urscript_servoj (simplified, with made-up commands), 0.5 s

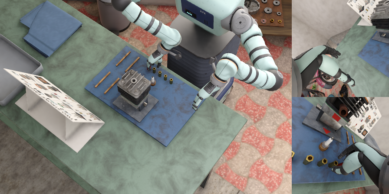R joints 118 33 -101 124 -144 110 -68, 416 -38 59, 0 0 -100, 87 -50 0, 17, tips 13 19 105, 13 59 105, 5 37 63. L joints 71 73 -15 103 118 -121 70, 540 308 285, 0 0 -100, -98 18 0, 81, tips 13 7 104, 17 -86 105, 3 -86 105. Torso joints 177. Base. Camera 1276 623 1719, -37 -31 -87, -62 79 -2
right: servoj([2.0681, 0.5798, -1.7644, 2.1674, -2.5153, 1.9230, -1.1901])
right: rq_move(203)
right: set_thumb([0.013, 0.019, 0.105])
right: set_index([0.013, 0.059, 0.105])
right: set_middle([0.005, 0.037, 0.063])
left: servoj([1.2462, 1.2702, -0.2601, 1.8017, 2.0549, -2.1138, 1.2179])
left: rq_move(0)
left: set_thumb([0.013, 0.007, 0.104])
left: set_index([0.017, -0.086, 0.105])
left: set_middle([0.003, -0.086, 0.105])
set_torso([0.177])
set_base([0.000, 0.000, 0.0000])

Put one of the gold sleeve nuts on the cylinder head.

right: servoj([2.0252, 0.5624, -1.7799, 2.1558, -2.5607, 1.9259, -1.1782])
right: set_thumb([0.013, 0.020, 0.104])
left: servoj([1.2404, 1.2682, -0.2593, 1.8038, 2.0509, -2.1109, 1.2168])
left: rq_move(1)
left: set_thumb([0.013, 0.008, 0.104])
set_torso([0.179])
set_base([0.000, 0.000, 0.0002])
